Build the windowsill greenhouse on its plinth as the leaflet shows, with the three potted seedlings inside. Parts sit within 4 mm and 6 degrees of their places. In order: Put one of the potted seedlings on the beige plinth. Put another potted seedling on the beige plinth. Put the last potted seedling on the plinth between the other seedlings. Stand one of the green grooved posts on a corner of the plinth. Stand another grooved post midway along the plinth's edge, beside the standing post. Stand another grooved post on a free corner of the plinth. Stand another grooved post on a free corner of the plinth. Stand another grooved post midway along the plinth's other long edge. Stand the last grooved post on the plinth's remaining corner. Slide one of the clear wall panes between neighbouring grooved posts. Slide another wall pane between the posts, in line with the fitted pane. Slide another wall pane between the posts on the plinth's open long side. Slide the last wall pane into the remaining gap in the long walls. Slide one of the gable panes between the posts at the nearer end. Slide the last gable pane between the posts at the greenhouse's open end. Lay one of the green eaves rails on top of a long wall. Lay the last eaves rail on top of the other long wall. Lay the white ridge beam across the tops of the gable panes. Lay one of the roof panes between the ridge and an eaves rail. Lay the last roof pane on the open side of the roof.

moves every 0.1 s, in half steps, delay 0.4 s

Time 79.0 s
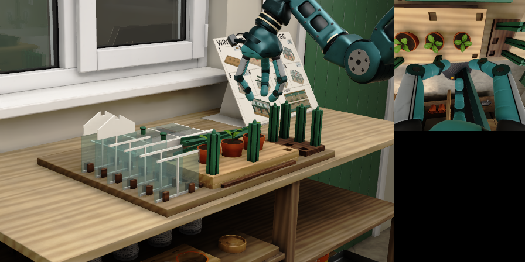C515 R541573621506600507596492528041t500471652i525515652m475514652e591545575

R533530592504500502500
R526540572
R515544542504498502500
R505534519
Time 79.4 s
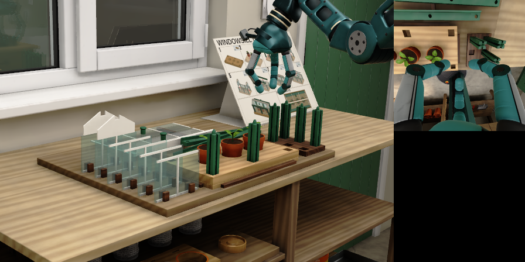C515 R549573644504599510596493528041t500471652i525515652m475514652e594537587

R501516504
hold
hold
hold
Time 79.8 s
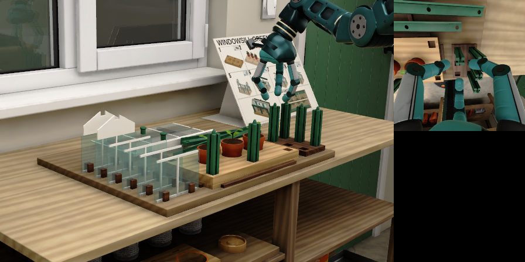C515 R554582657503599511596494528041t500471652i525515652m475514652e597529596

R501522502
R501542504
R501544504
R500532503501500502500
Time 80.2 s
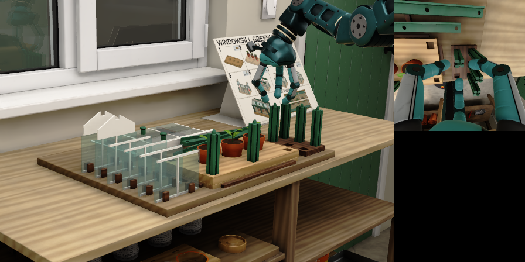C515 R554582657503599512596494528041t500471652i525515652m475514652e597529596

R501516502
hold
R500500500
hold
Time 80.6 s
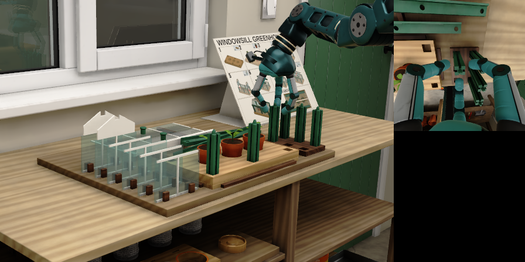C515 R554590658503599512596494528041t500471652i525515652m475514652e597529596

Rt500502500i498499500m502499500
Rt500507500i493496500m507496500
Rt500511500i490494500m510494500
Rt500511500i490494500m510494500
Rt500506500i495497500m504497500
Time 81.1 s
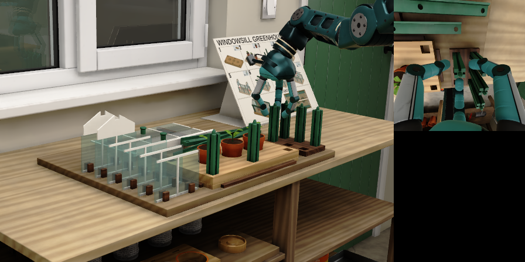C515 R554591658503599512596494528041t500471652i525515652m475514652e597529596

Rt500503498i495497497m505497497
Rt500507496i489494493m509495494
Rt500511493i484491490m513492491
Rt500511495i486492492m511494494
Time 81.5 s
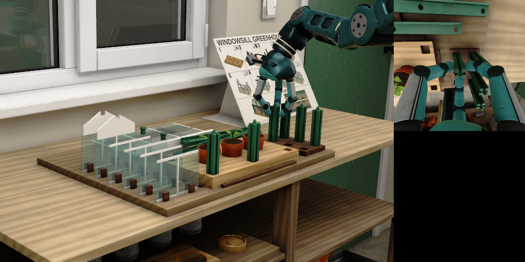C515 R554591658503599512596494528023t500481652i518510653m483510653e597529596

Rt500507497i491495496m505497498
hold
hold
R500484500
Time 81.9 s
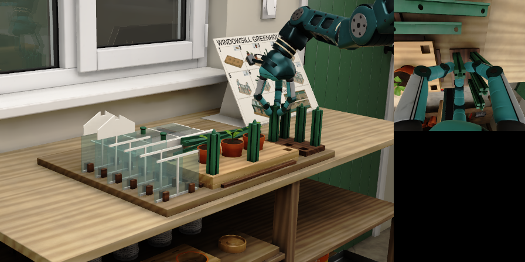C515 R554591658503599512596494528017t500482652i516509651m488507650e597529596

R499468498
R491460492
R479462478503500500500
R458470459507502499500
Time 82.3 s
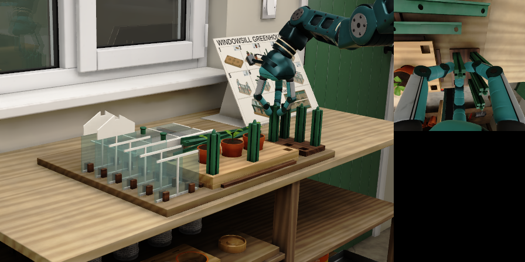C515 R554591658503599512596494528017t500481651i516509652m488507650e597529596

R438478442510502499500
R427486431511500501500
R423492429511500501500i491494495m504497497
R424494431511502501500i491493495m504497497
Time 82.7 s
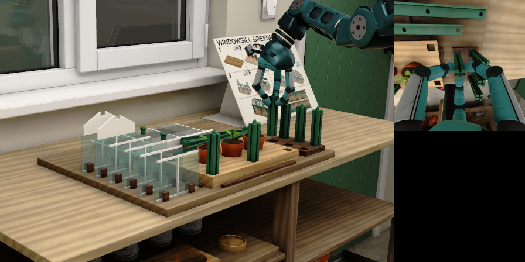C515 R551583655502599514596494528017t500481652i516509652m488507650e595533592

R427494431511502501500i491493496m504497498
R428496430511500501500i492493496m504497498
R427498431510500502500i492493495m504497498
R425498429510500502500i492493495m504497498
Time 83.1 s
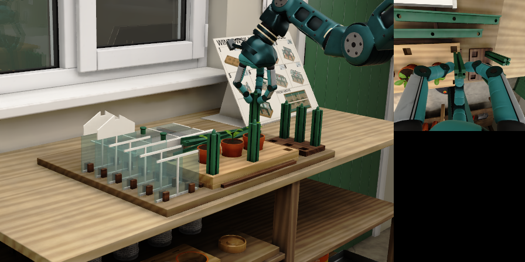C515 R537580643502598521596492527017t500481652i516509652m488507650e590538583

R427498428508500501500i492493495m504497498
R427498428507500502500i492493496m504497498
R428498430504498502500i492493496m504497498
R430498428503498500500i492493496m504496498
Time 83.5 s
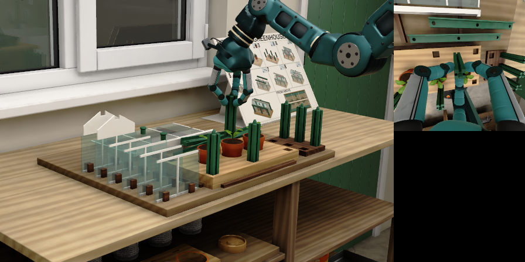C515 R519579626501595530596491525017t500481652i516509652m488507650e582542570

R430500428503498500500i492493495m504496498
R433506429i492493495m504496498
R439512433i492493495m504496498
R456518451i492493496m504496498
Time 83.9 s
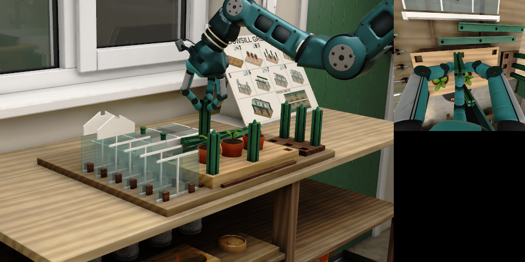C515 R503579611501594534596490525017t500481652i516509652m488507650e574540562

R474524472i492493496m504496498
R490516488i492492496m504496498
R497506497i492492495m504496497
Ri492492495m504496497
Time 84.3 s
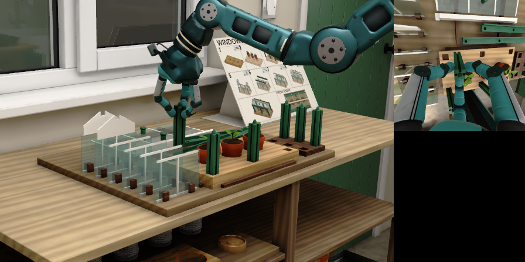C515 R491580597501593536596489526017t500481652i516509651m488507650e567537557

Ri492492495m503496497
Ri492492495m503496498
R506504498497498500500i492492495m503496498
R507506496493496498500i492492495m503496498
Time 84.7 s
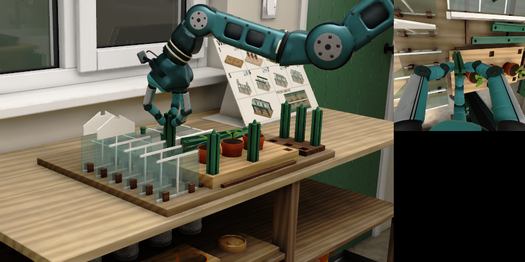C515 R487584593501593536596490526017t500481652i516509652m488507650e565535555

R506508498t500508496i493492495m503496498
R503506500i493492495m503496498
R500506497i493492495m503496498
R498502494i492492496m503496499
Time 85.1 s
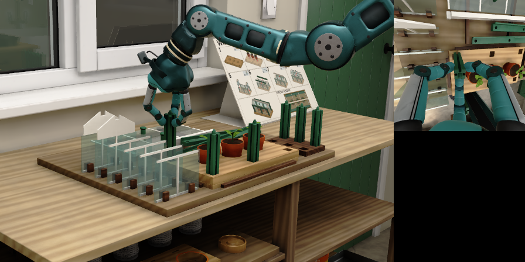C515 R488584593500594535596490526017t500481652i516509651m488507650e566536555

R499500493i492492496m503496499
R502500496497500500500i492492496m503496499
R499502508486500499500i492492496m503496498
R498502523476500499500i492492495m503496497
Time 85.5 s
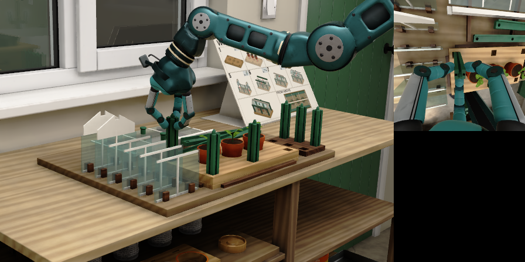C515 R488586593501595533596490528017t500482651i516509651m488507650e566536555

R499504530470500499500i492492495m503496497
R499506530472500500500i492492496m503496498
R500502518482500500500t500509496i492491495m504496498
Rt500508496i493492495m503496498
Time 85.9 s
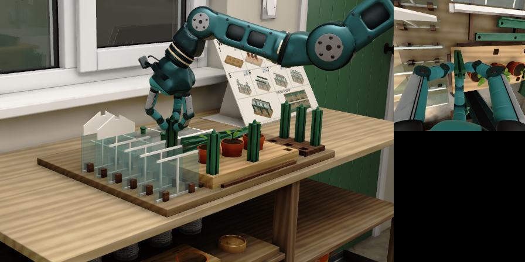C515 R488586593501596526595491528017t500482651i516509651m488507651e565533559

R502500499i492491495m503496498
Ri493491495m503496498
Ri493491495m503496498
R500508503i493491495m503496498
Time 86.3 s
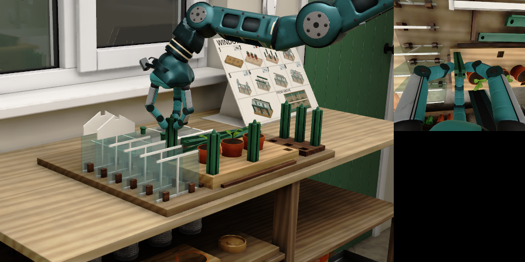C515 R488587597502600510595495529017t500482651i516509651m488507650e562525566

R500514503i493491496m502496499
R500514503i493491496m502496499
R500510500i493491496m502496499
R500504500i492491496m503496498
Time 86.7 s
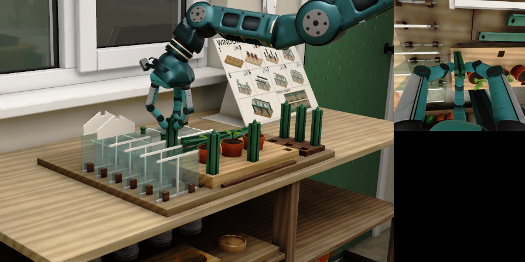C515 R488587597502599510595495530017t500482651i516509651m488507650e562525566

Ri492491496m503496498
Ri492491495m503496498
Ri493491495m502496498
Rt500506498i494493497m502497499
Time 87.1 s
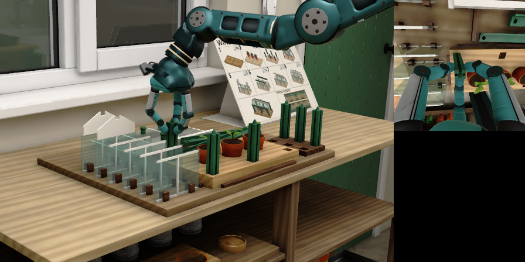C515 R488590598502599510595495529017t500482651i516509651m488507651e562525566

Rt500502499i498498499m501499500
Rt500499500i501500500m499500500
Rt500499500i501501500m499501500
Rt500498500i501501500m498501500
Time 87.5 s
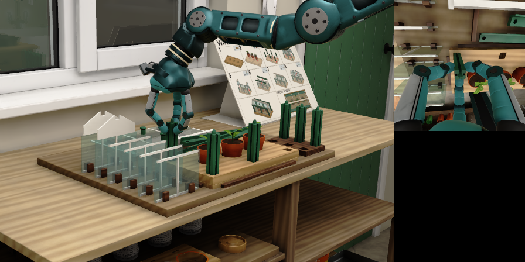C515 R488590598502599510595495529017t500482651i516509651m488507650e562524567

Rt500498500i502501500m497502500
Rt500494500i505503500m493504501
Rt500492500i507504500m490506501
hold
Rt500497501m494504501
R500498500t500499501
